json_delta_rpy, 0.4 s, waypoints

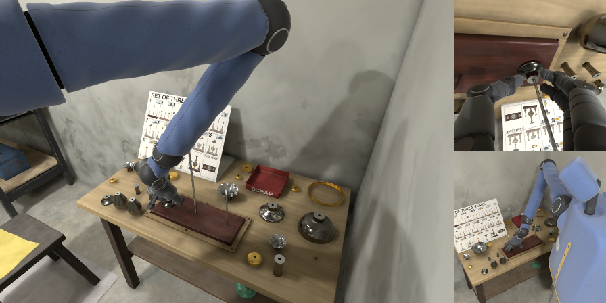R 382 -642 781, 41 -29 -86, 84 49 24, 32, tips 0 -25 175, 15 29 177, -15 31 178. Base. Camera -375 -378 1493, 67 -50 -54, -61 -79 -2

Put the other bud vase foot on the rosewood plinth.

{"arm": {"position": {"x": 6.1, "y": 54.2, "z": 37.9}, "rotation": {"roll": -0.4, "pitch": -0.1, "yaw": 5.2}, "grip": 0.24, "thumb": {"thumb_x": 0.0, "thumb_y": -4.9, "thumb_z": 1.6}, "index": {"index_x": 0.0, "index_y": -0.1, "index_z": 0.9}, "middle": {"middle_x": 0.0, "middle_y": -2.1, "middle_z": 0.1}}, "base": {"forward": -0.2, "left": 0.0, "turn_left": 0.1}}
